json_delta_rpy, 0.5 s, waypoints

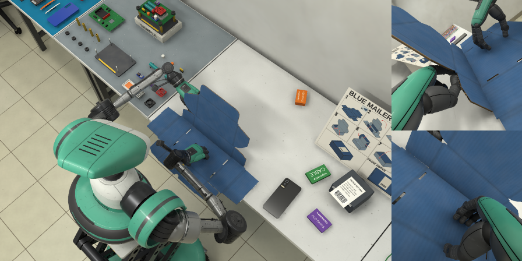R 376 -15 17, 3 0 -100, 100 -1 3, 49, tips 15 15 124, 21 78 126, 4 79 126, -12 80 122, -28 82 109. L 538 144 44, -1 -34 -94, 3 94 -34, 0, tips 33 -78 95, 28 -111 121, 5 -40 64, -10 -37 59, -22 -38 54. Base. Camera -102 -658 1699, 30 38 -87, 70 -71 -7

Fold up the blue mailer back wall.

{"right": {"position": {"x": -2.0, "y": -1.5, "z": -13.0}, "rotation": {"roll": -0.6, "pitch": 1.8, "yaw": 0.1}, "grip": 0.55, "thumb": {"thumb_x": -1.0, "thumb_y": -1.1, "thumb_z": 0.0}, "index": {"index_x": 1.0, "index_y": 3.0, "index_z": 0.0}, "middle": {"middle_x": 0.5, "middle_y": 1.8, "middle_z": 0.4}, "ring": {"ring_x": 0.0, "ring_y": -0.2, "ring_z": 0.0}, "little": {"little_x": 0.1, "little_y": -0.1, "little_z": 0.0}}, "left": {"position": {"x": -65.1, "y": 3.9, "z": -1.4}, "rotation": {"roll": 8.8, "pitch": -0.2, "yaw": 1.8}, "thumb": {"thumb_x": 0.5, "thumb_y": -0.3, "thumb_z": -0.6}, "index": {"index_x": 2.0, "index_y": 0.3, "index_z": -0.9}, "middle": {"middle_x": -0.1, "middle_y": 0.3, "middle_z": 0.3}, "ring": {"ring_x": 0.0, "ring_y": 0.0, "ring_z": -0.2}, "little": {"little_x": 0.1, "little_y": -0.3, "little_z": -0.5}}}
